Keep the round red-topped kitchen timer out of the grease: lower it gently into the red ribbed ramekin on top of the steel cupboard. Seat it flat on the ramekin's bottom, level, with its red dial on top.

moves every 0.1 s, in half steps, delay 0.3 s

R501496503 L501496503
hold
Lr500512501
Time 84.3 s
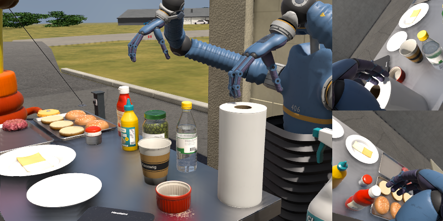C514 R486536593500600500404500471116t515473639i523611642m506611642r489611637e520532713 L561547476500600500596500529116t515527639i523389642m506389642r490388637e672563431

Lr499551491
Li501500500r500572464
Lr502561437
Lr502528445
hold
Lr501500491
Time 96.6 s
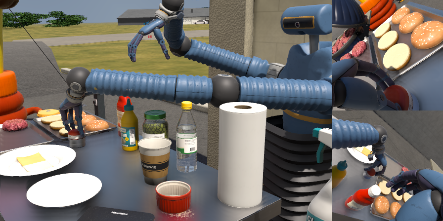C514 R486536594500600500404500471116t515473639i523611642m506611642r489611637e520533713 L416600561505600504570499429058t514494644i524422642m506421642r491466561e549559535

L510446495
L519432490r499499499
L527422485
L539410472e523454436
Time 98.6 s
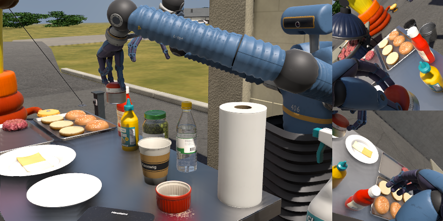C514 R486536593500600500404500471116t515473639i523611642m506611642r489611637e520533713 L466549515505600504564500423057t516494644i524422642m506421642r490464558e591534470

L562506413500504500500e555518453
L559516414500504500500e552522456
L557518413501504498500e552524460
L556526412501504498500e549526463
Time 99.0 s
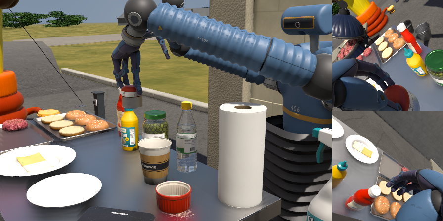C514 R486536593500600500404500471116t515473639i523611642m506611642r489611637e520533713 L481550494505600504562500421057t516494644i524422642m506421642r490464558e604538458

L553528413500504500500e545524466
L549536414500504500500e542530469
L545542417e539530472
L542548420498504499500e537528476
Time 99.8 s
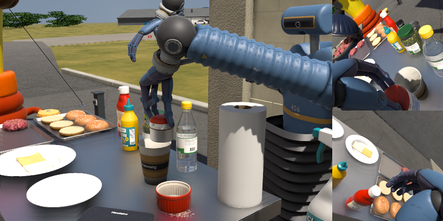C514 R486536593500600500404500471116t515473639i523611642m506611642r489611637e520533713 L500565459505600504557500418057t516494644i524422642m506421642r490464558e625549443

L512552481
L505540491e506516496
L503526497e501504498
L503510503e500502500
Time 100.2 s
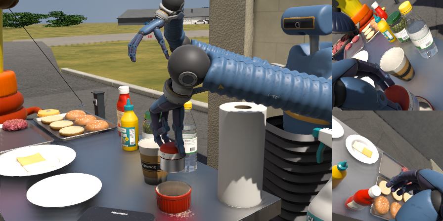C514 R486536593500600500404500471116t515473639i523611642m506611642r489611637e520533713 L505579448505600504556500417057t515494644i524422642m506421642r490464558e630556440

hold
hold
hold
hold
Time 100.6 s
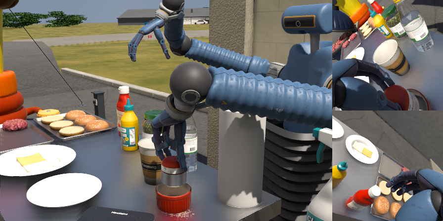C514 R486536593500600500404500471116t515473639i523611642m506611642r489611637e520533713 L506585447505600504557500417057t515494644i524422642m506421642r490464558e631557439

hold
Lt502475502m499515496
L498494506
hold
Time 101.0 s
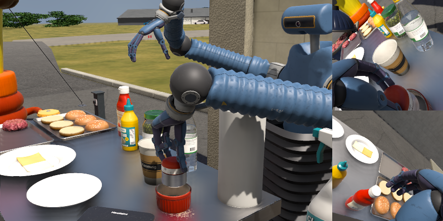C514 R486536593500600500404500471116t515473639i523611642m506611642r489611637e520532713 L506585447505600504557500418057t515494644i524422642m506421642r490464558e631557439

hold
L501494503
hold
hold
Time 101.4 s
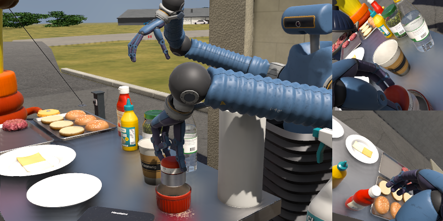C514 R486536593500600500404500471116t515473639i523611642m506611642r489611637e520532713 L505584448505600504557500418057t515494644i523422642m505421642r490464558e630557440

L501506503
L500518500
L500528500
L501532503
L501532503
L502528501
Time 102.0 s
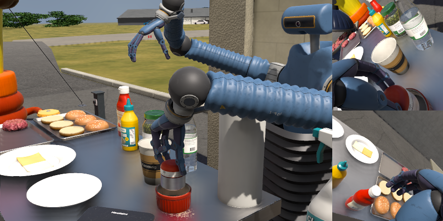C514 R486536593500600500404500471116t515473639i523611642m506611642r489611637e520532713 L505589447505600504556500417057t515494644i523422642m505421642r490464558e630559439

L501522503e498508499
L503516503e498500499
L503510503500502500500i499514498
L501504503
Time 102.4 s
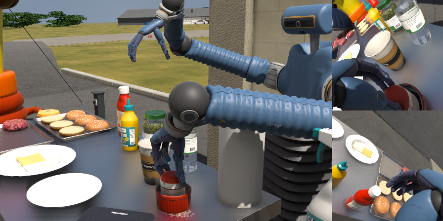C514 R486536593500600500404500471116t515473639i523611642m506611642r489611637e520533713 L505596447505600504557500418057t515494644i523422642m505421642r490464558e631562439

L501504503500500500500
L501500503
hold
hold
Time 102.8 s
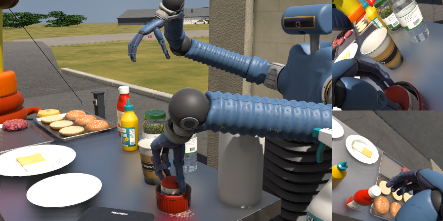C514 R486536593500600500404500471116t515473639i523611642m506611642r489611637e520533713 L505598447506600504556500417057t515494644i524422642m505421642r490464558e631562439

L501498503t500488502i500507499m500507499
Lt500501500i500501500m500501500
Li500499500m500499500
hold
Lt500499500i500499500m500499500
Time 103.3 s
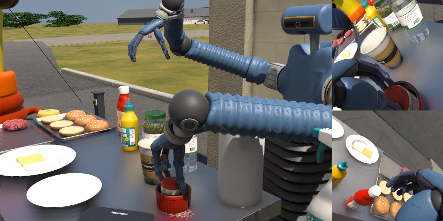C514 R486536593500600500404500471116t515473639i523611642m506611642r489611637e520533713 L505599447506600504556500417058t515495644i524422643m505421643r490464558e631562439

Lt501500500i500499500m500499500
Lt500504500i500495500m500495500r500500501
Lt500508499i500493500m500493500r500502506
Li500495500m501495500r501504508
Lt500504499m501499500r501504508
L501490503r501501506
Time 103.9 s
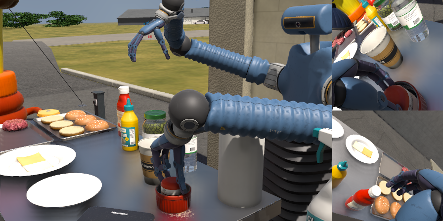C514 R486536593500600500404500471116t515473639i523611642m506611642r489611637e520533713 L505599447506600504556500417070t515501643i524416643m505415643r490465559e631563439

L501482503t500499500r500500504
L501470503r500500503
L501456503
L501440503
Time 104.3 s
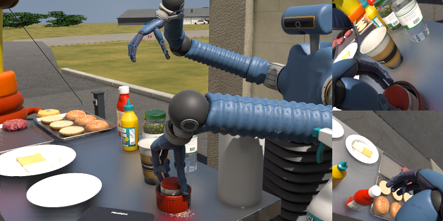C514 R486536593500600500404500471116t515473639i523611642m506611642r489611637e520533713 L505598447506600504556500417076t515504642i524414643m506414643r492468569e631562439

L501426503e486470508
L503420503e484464509
L503420503
L501430503
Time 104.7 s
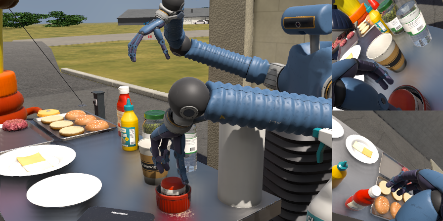C514 R486536593500600500404500471116t515473639i523611642m506611642r489611637e520533713 L505588447505600504556500417075t515504642i524414643m506414643r491469570e630558440

L501448503
L501468503
hold
hold
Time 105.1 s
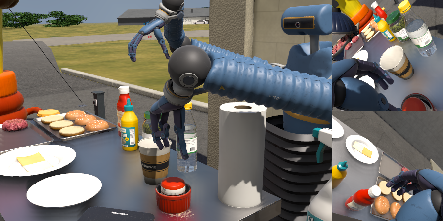C514 R486536593500600500404500471116t515473639i523611642m506611642r489611637e520533713 L505574447505600504556500417075t515504642i524414643m506414643r491469570e628553441

hold
hold
hold
hold
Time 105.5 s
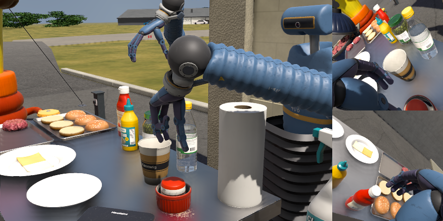C514 R486536593500600500404500471116t515473639i523611642m506611642r489611637e520533713 L505571447506600504556500417075t515504642i524414643m506414643r491469570e627552441

hold
hold
hold
hold
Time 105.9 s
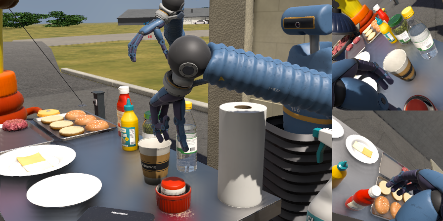C514 R486536593500600500404500471116t515473639i523611642m506611642r489611637e520533713 L505571447506600504556500417075t515504642i524414643m506414643r491469570e627552441

hold
hold
hold
hold
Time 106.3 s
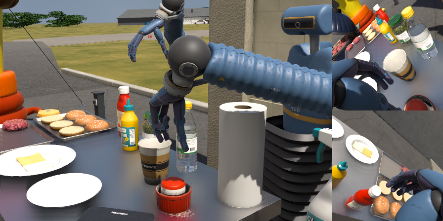C514 R486536593500600500404500471116t515473639i523611642m506611642r489611637e520533713 L505571447506600504556500417075t515504642i524414643m506414643r491469570e627552441

done
